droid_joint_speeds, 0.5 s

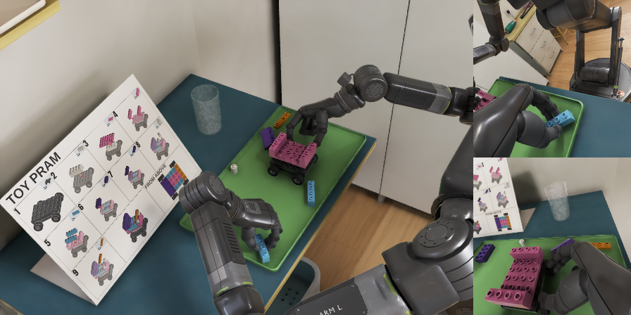R joints 25 38 -26 115 55 -58 60, 477 -103 42, -3 77 -64, 99 -5 -10, 44, tips 15 17 125, 24 76 126, 6 76 125, -10 40 66, -21 39 59. L joints 56 43 -50 94 102 -101 -82, 403 194 27, 0 0 -100, 62 78 0, 10, tips 15 -34 124, 24 -59 126, 7 -60 125, -10 -41 56, -21 -41 51. Torso joints 264. Base. Camera -26 767 1034, 44 -54 -71, -82 -57 -8

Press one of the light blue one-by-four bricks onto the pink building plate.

[-0.01, 0.00, 0.00, -0.01, 0.00, 0.01, -0.01, 0.55, 0.000, 0.002, 0.000, 0.000, 0.000, 0.000, 0.002, 0.000, -0.002, 0.000, 0.000, 0.000, 0.000, 0.000, 0.000, 0.19, -0.26, -0.03, 0.03, -0.07, 0.23, 0.72, 1.00, 0.000, 0.000, 0.000, 0.000, 0.000, 0.000, 0.000, 0.000, 0.000, -0.001, -0.005, -0.003, 0.000, 0.000, 0.000, 0.002, 0.000, 0.000, 0.000]
